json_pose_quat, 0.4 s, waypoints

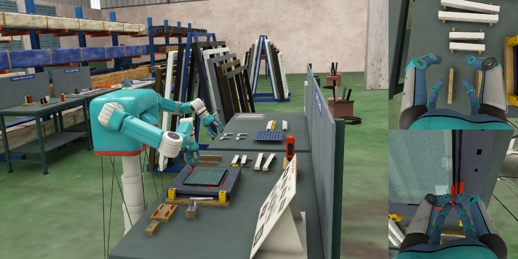R 356 -21 99, 9 0 -100, -66 75 -6, 8, tips 0 -12 123, 10 0 123, 0 10 123, -12 0 123. L 442 339 177, 58 -1 -81, 57 -70 42, 60, tips 0 37 123, 37 0 123, 0 -36 123, -37 0 123. Base. Camera 772 -1847 712, -21 95 -22, 98 20 -5
{"right": {"position": [0.356, -0.021, 0.099], "rotation": [0.041, -0.351, 0.935, -0.016], "gripper": 0.008, "thumb": [0.000, -0.012, 0.123], "index": [0.010, 0.000, 0.123], "middle": [0.000, 0.010, 0.123], "ring": [-0.012, 0.000, 0.123]}, "left": {"position": [0.442, 0.339, 0.177], "rotation": [0.123, 0.879, 0.366, 0.280], "gripper": 0.060, "thumb": [0.000, 0.037, 0.123], "index": [0.037, 0.000, 0.123], "middle": [0.000, -0.036, 0.123], "ring": [-0.037, 0.000, 0.123]}, "base": [0.000, 0.000, 0.000]}

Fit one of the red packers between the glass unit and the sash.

{"right": {"position": [0.354, -0.022, 0.094], "gripper": 0.000, "thumb": [0.000, -0.009, 0.121], "index": [0.007, 0.000, 0.121], "middle": [0.000, 0.005, 0.121], "ring": [-0.007, 0.000, 0.121]}, "left": {"middle": [0.000, -0.037, 0.123]}}
